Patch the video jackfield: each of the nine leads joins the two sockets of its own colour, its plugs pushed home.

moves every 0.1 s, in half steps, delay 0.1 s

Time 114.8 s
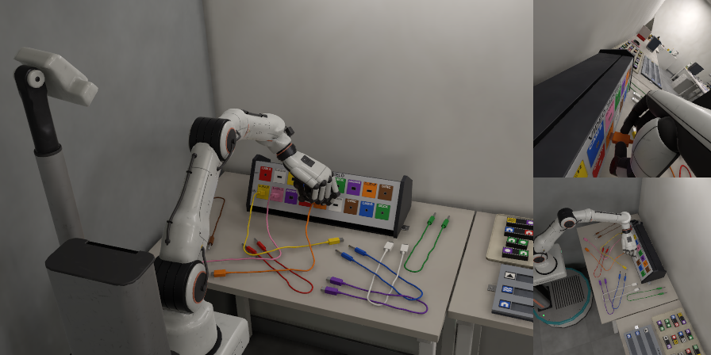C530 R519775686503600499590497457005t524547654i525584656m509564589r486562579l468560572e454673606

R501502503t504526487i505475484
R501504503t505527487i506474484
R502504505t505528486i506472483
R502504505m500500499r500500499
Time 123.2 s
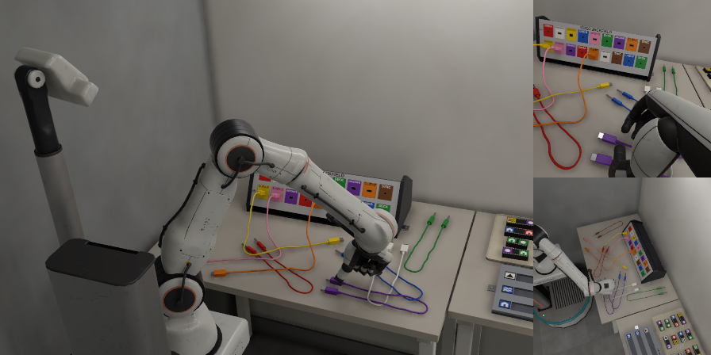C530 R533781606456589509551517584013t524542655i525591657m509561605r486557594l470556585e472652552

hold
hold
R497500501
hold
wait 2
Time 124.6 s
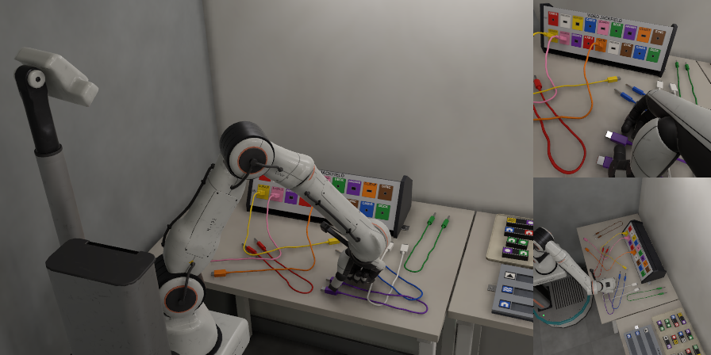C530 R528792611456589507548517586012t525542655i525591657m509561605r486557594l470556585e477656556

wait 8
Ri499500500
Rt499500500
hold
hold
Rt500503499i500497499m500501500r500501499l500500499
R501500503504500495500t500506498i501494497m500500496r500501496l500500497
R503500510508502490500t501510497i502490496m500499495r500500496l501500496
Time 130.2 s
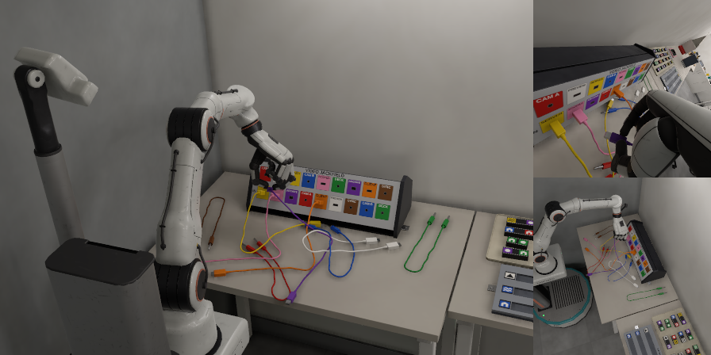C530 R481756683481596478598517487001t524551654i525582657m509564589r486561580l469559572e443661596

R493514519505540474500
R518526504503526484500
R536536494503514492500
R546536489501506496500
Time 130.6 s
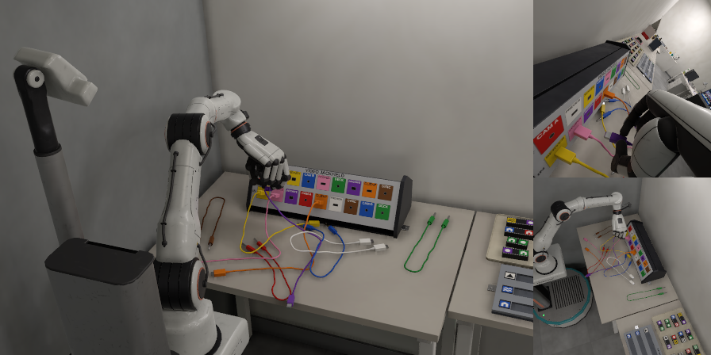C530 R482760687493599486592501461001t524551654i526582657m509564589r486561580l469559572e440668605

R543532487
R531522490
R520514492
R508504494
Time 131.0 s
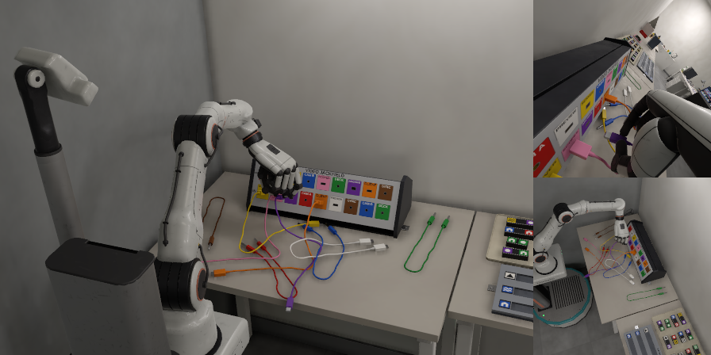C530 R490766686494599486592500460001t524551654i526582657m509564589r486561580l469559572e443670607

R503500497
Rt503515493i504484490
hold
hold
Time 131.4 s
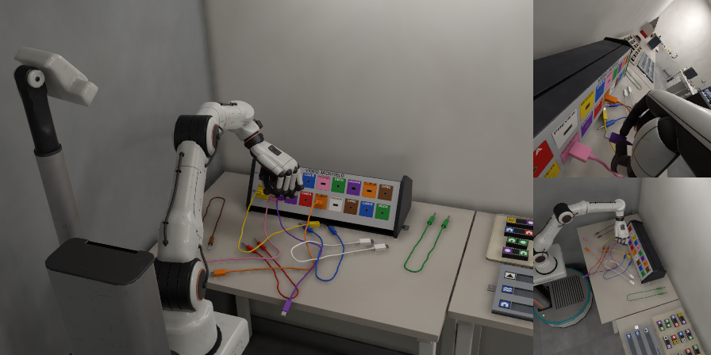C530 R491767686494599486592500460001t525551654i527582657m509564589r486561580l469559572e444670606

hold
R501498496
hold
hold
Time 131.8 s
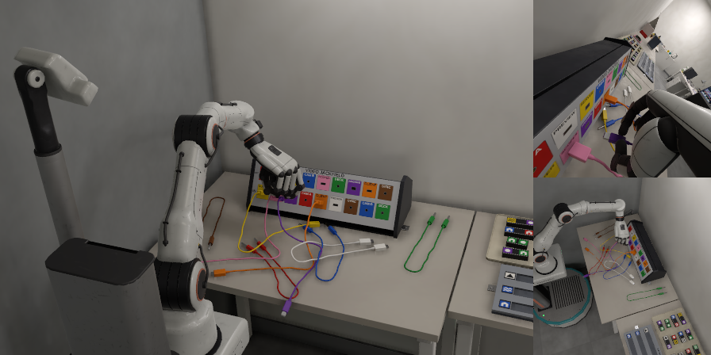C530 R491767685494599486592500460000t525551654i529582656m509564589r486561580l469559572e444670606

hold
R507504511498508499500
R512510525496514499500
R515514531496516499500
R512512525497516497500
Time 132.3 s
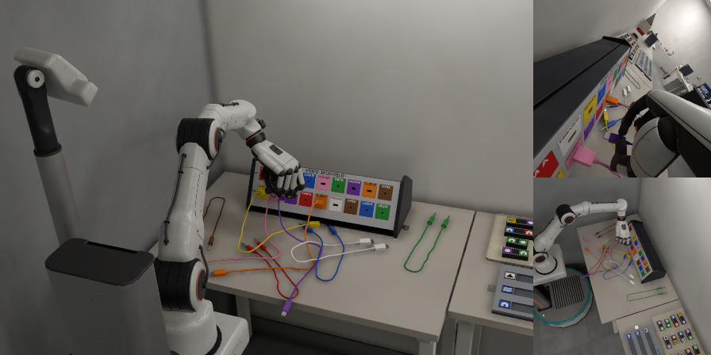C530 R493768689493599485589499454000t525551654i529581656m509564589r486561580l469559572e446679613

R507508515499510497500
hold
hold
Rt504515493
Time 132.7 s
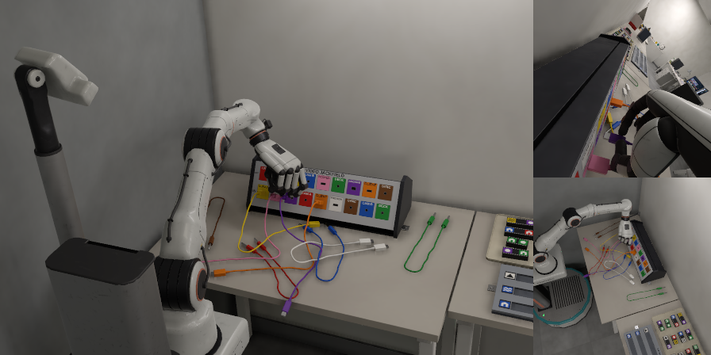C530 R494770692494598484586497448000t525551654i529581656m509564589r486561580l469559572e447684616

hold
R503502503504500501500
R506506508
R507506509504500501500
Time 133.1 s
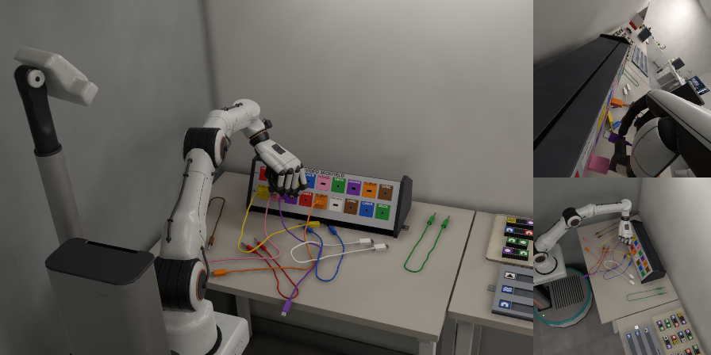C530 R494770693493599485586498448000t526551655i529581656m509564589r486561580l469559572e447684616

R506506508
hold
hold
hold
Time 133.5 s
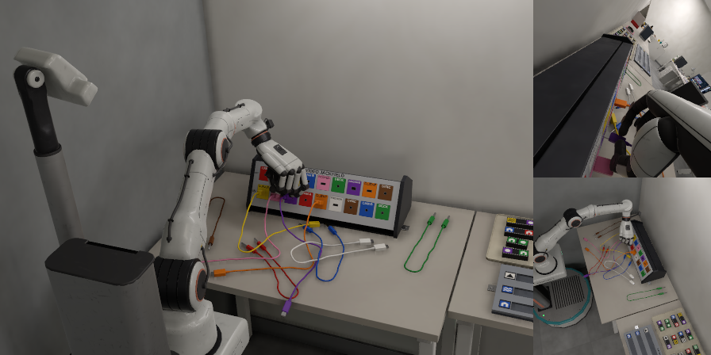C530 R495771694493599486586499448001t526550655i529581655m509564589r486561580l469559572e447685617

hold
R499498496t504518491i500485492
R498494489t504519490
R495490483
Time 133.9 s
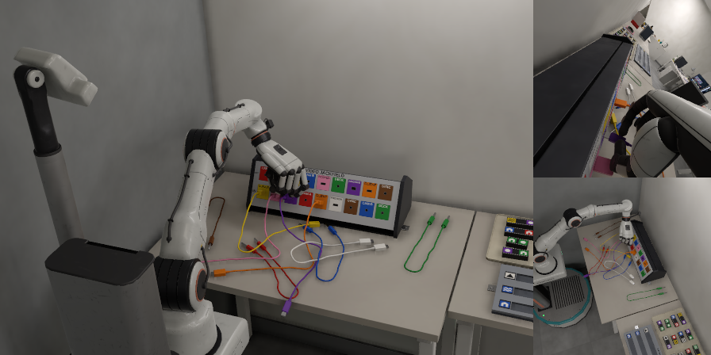C530 R495771694493599487586499448001t526550655i529581655m509564589r486561580l469559572e447685617

R493488483t502518490i500487493
Rt502513493i500491496m500501499r500501499l500501499
R499496496t501510495i500495498r500501498
Rr500500499
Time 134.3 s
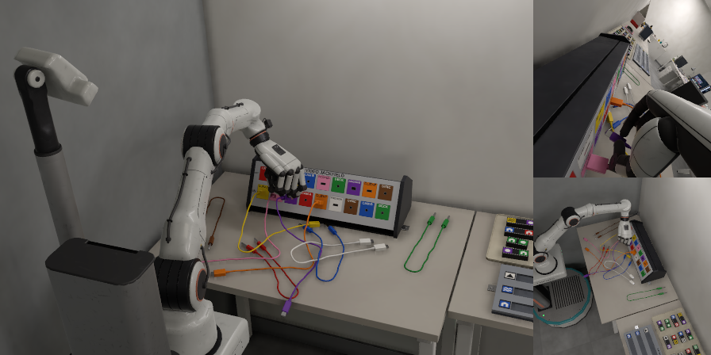C530 R494770692493599487586499448001t527550656i526580655m509564589r486561579l469560572e447681615

hold
Rt501509495l501499501
R498494493m500499501
R496490488
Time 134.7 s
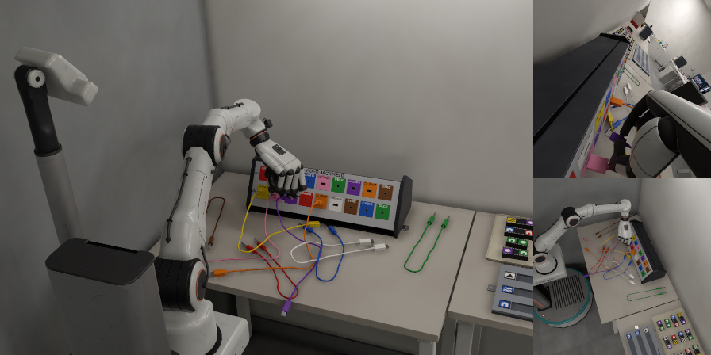C530 R494770692493599487586499448001t527550656i526581656m509565588r486561579l468560571e447681615

R495484479499496504500
R496478469499488508500
R504472459498476518500t500510495i501493497
R510470455497464527500t501512494i502491496
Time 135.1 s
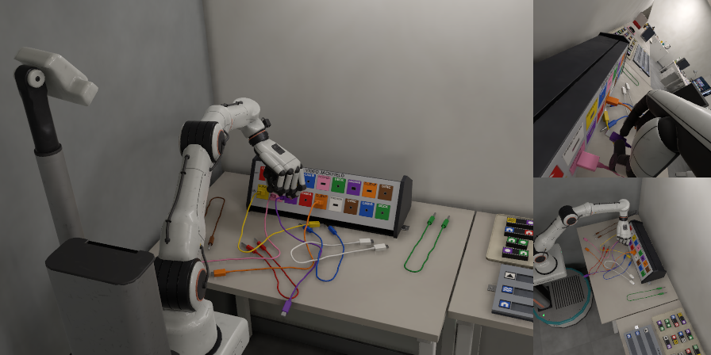C530 R493767688490599486588502452001t527550655i526581656m509564589r486561579l469559572e446675610

R519472452499452534500t501513493i502489494
R523476447499444538500t501515492i502487493
R527482442503440539500t502517491i503485492
R526488437506438538500t501519490i503484491
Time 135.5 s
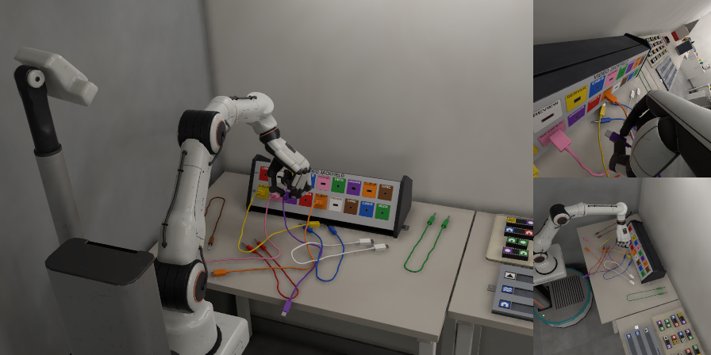C530 R495761677474594477596523485001t527551655i526582656m509564589r486561579l469559572e449663597

R528496433511438534500
R529502430517440531500t501520490i503483491
R529508423520444526500
R530514421524448523500
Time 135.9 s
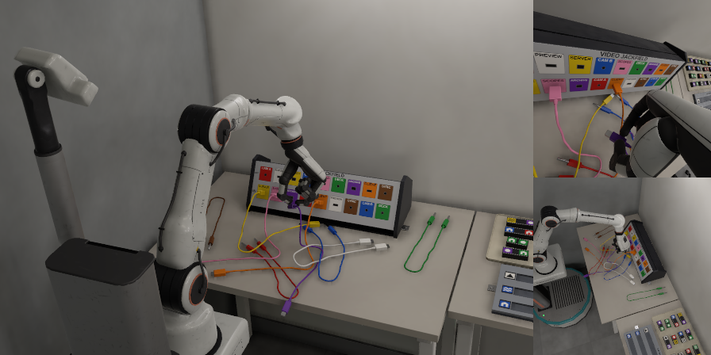C530 R501761662462587467582548531001t527551656i526582656m509564589r486561579l469559572e453654582

R529520417525454519500
R530524415528462516500
R529528413530470512500
R529532413531478509500
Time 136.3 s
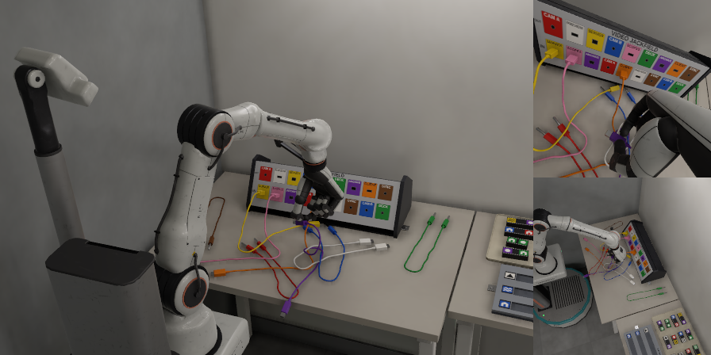C530 R507765645461587469556549567000t527551656i526582656m509564589r486561579l469559572e455650569

R529534411532484505500
R529534411533490503500
R527534410532496499500
R527534410534502495500
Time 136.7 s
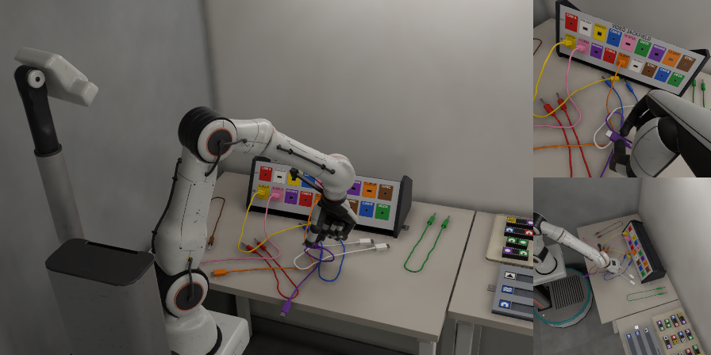C530 R514773627460590485544533583000t527551656i526582656m509564589r486561579l469559572e458648559

R524532415534510493500
R522530421530514492500
R516532436523514489500
R511536457516512491500
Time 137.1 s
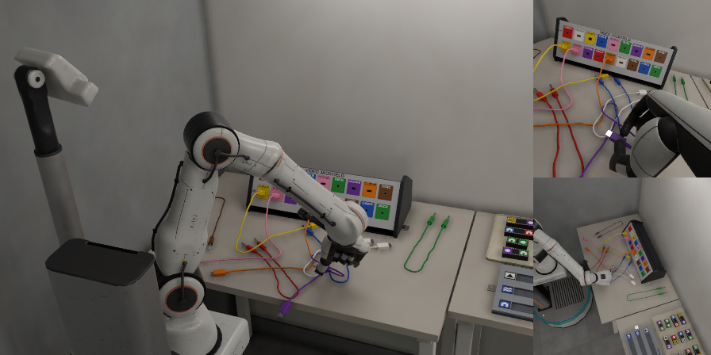C530 R521781608466593514552506585000t527551656i526582656m509564589r486561579l469559572e461647549

R505540479508506494500
R501540492t501520488
R501532498500500500500
R500524500
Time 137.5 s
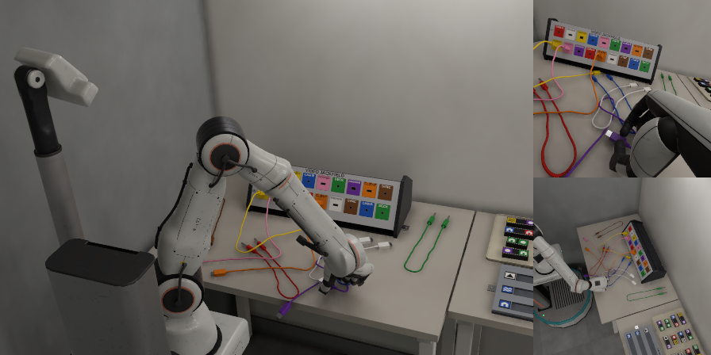C530 R523789604469593521555499583000t527551656i526582656m509564589r486561579l469559572e466649549

R500514500t500518490i503484492
R497510501t499515492i503487494
R496510501t499517491i503485493
R496510501498500499500t500519490i503484492
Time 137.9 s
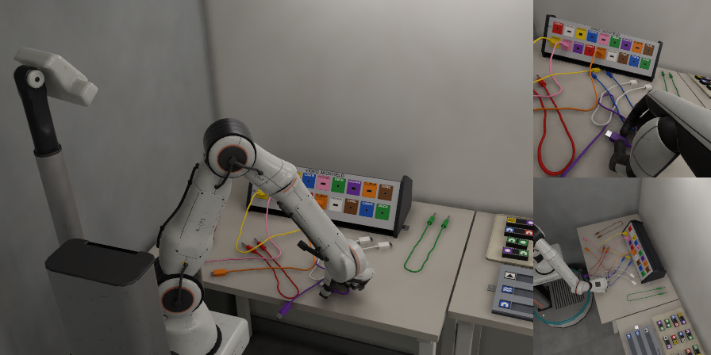C530 R523791604469593522556499583001t527550655i526581656m509564589r486561579l469559572e469651549

Rt500520489i502483491
hold
hold
Rt500516492i503486493
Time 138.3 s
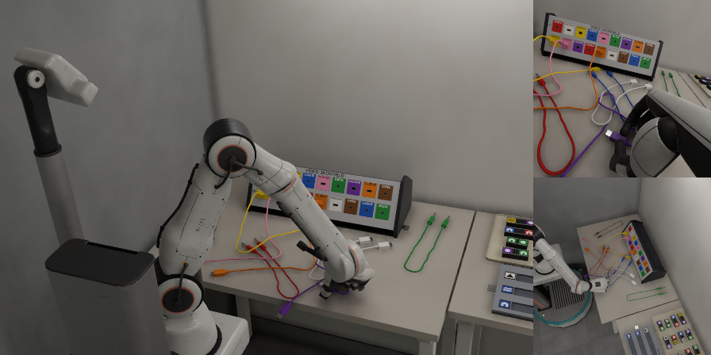C530 R523792604470593521556499583001t526551655i526582656m509564589r486561579l469559572e469651549

Rt500506497i501494497
Rt500499500i500501500
hold
Rt500498500i500502500
Rt500498500i500502500
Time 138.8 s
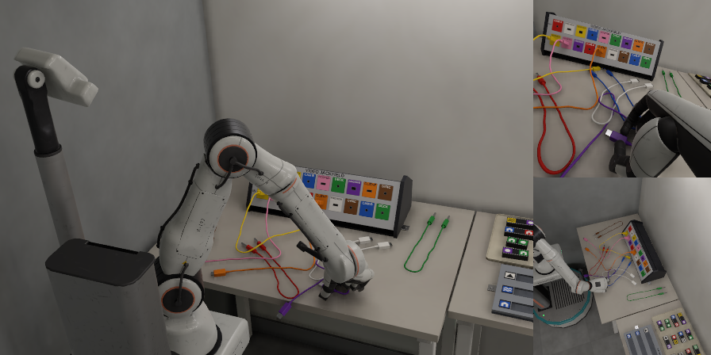C530 R523792604470593521556500583003t527549655i526583656m509564589r486561579l469559572e469651549

Rt500495500i499505500m500500502r500499501l500499501
Rt499492500i499508500m500499508r500498506l501498505
Rt498495500i499505500m500499508r500495507
Rm499500509r500498508l501498508
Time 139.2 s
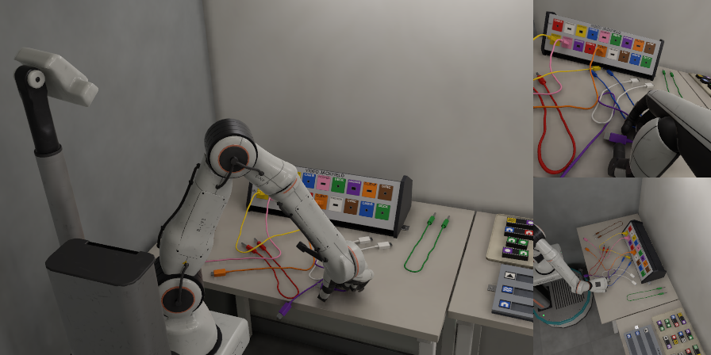C530 R523793604469593521556500583013t526543655i525590656m509563594r486559583l469558575e470651549

Rm499500508r500499504l500499505
Rm500499507r500500503l500500504
Rm500499504r500500503l501500502
Rm500500502r500500503l501500502
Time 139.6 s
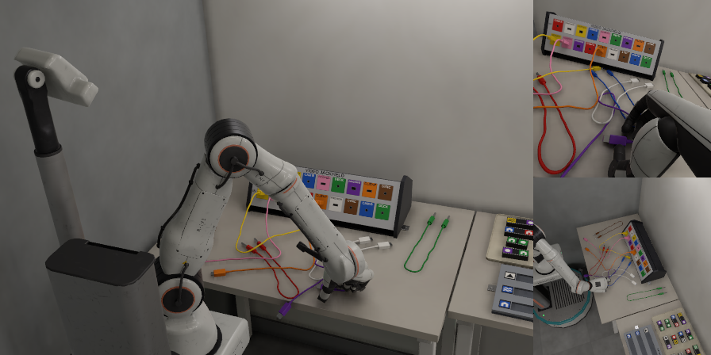C530 R523793604469593521555500583013t525542655i524591656m509562604r486557589l469557581e470651550

Rr500500503l501500502
Rr500500503l500499502
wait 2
R497500501l501500500
hold
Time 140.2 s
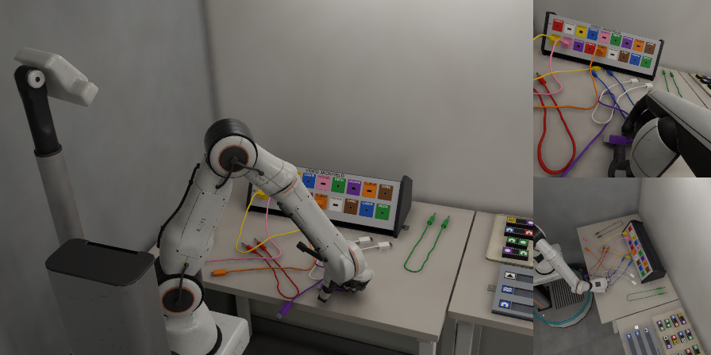C530 R523793604470593521556500583013t525542655i524591656m509562605r486557594l470555584e469651550

hold
hold
R500484500
R500468500
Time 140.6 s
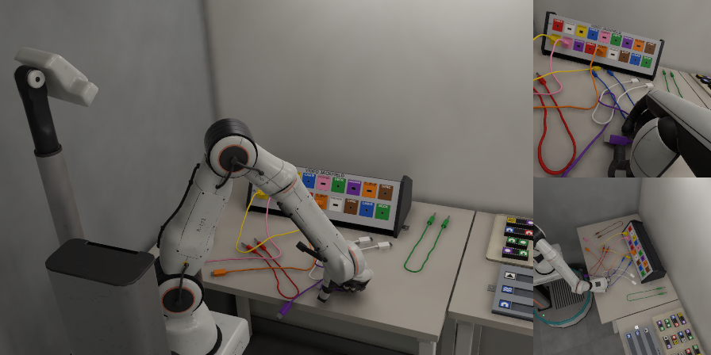C530 R522792604469593521555500583013t525542655i524591656m509562605r486557594l470556584e469651550

R498450499
R498440499
R498446499
R498462499
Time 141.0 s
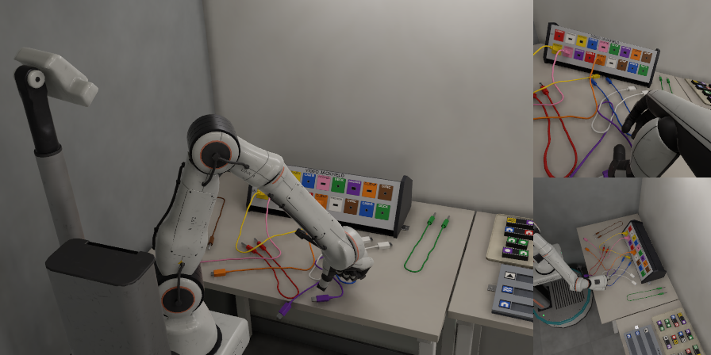C530 R522780604470593521556499583013t525542655i524591656m509562605r486557594l470556584e459646548

R500480500
hold
hold
hold
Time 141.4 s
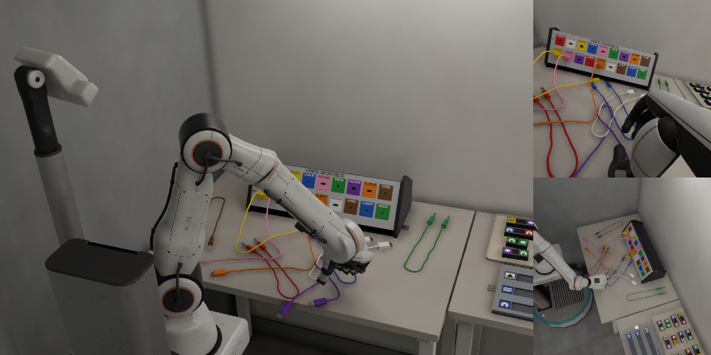C530 R522778604470593521556500583013t525542655i524591656m509562605r486557594l470556584e457646547

hold
R500496494500486500500
R500494483502472501500
R502498471501456503500
R502506463501446504500
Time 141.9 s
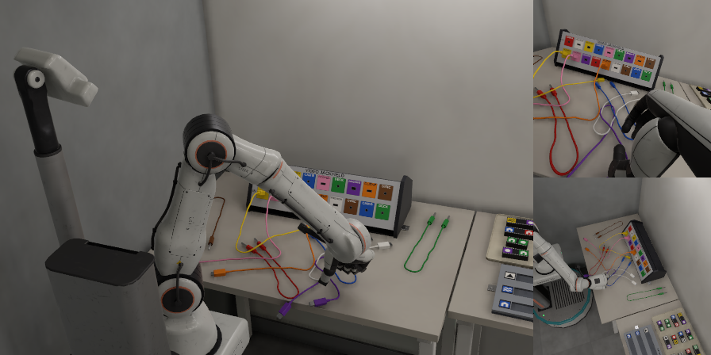C530 R522777602468593518547499588013t525542655i524591656m509562605r486557594l470556584e460647547

R501514460500440506500
R501520462500440506500
R502520471500452506500
R500516481500466506500
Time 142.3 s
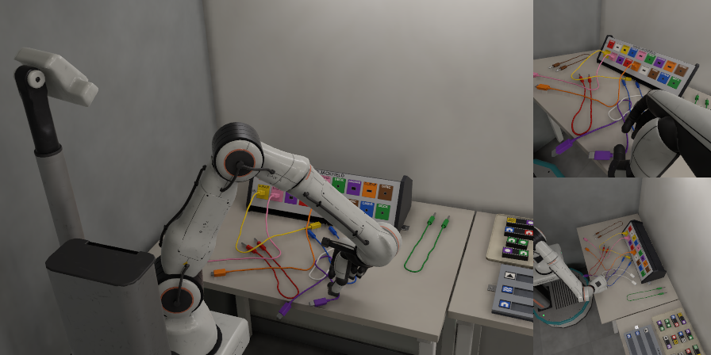C530 R523780593461592503505499600013t525542655i524591656m509562605r486557594l470556584e475653548

R499508491499480504500
R499502497
hold
hold
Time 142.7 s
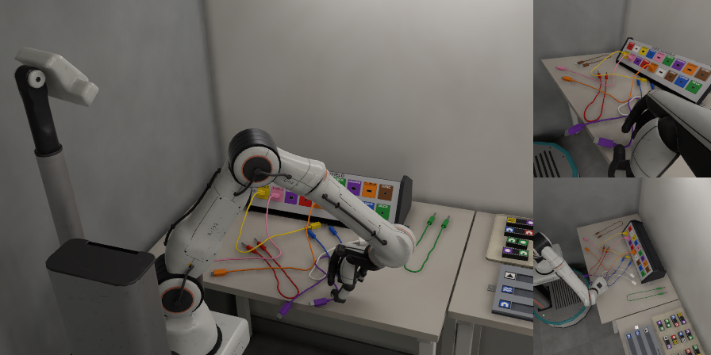C530 R523782590459591496489500599013t525542655i524591656m509562605r486557594l470556584e481657550

R485506499500494500500
R472514501500486500500
R466524501499484502500
R470534500499486502500
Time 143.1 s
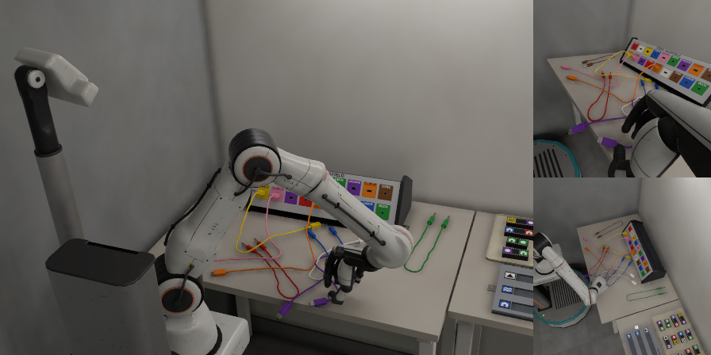C530 R519784590459591493482500598013t525542655i524591656m509562605r486557594l470556584e482658551

R481536500500492500500
R494532500
R500522500
R500512500500500500500
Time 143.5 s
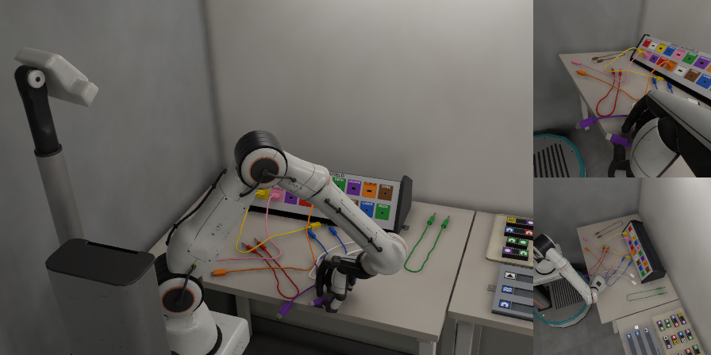C530 R516791590459591490477500597013t525542655i524591656m509562605r486557594l470556584e485660552

R498504499
hold
hold
Rt500505500i501495501
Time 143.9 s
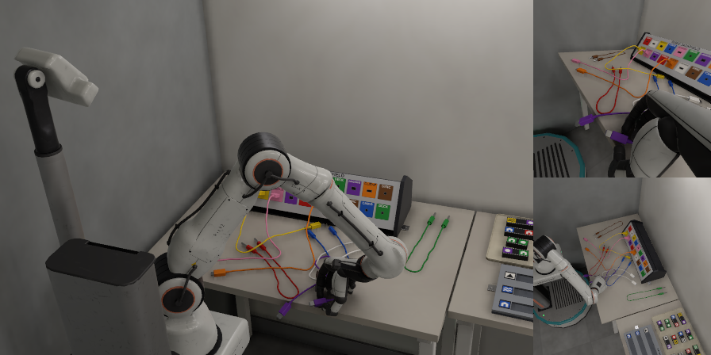C530 R516793590459591490477500597013t525542655i524591656m509562605r486557594l470556584e486661552

hold
Ri501495500
Rt500503500i501494500
Ri500494500
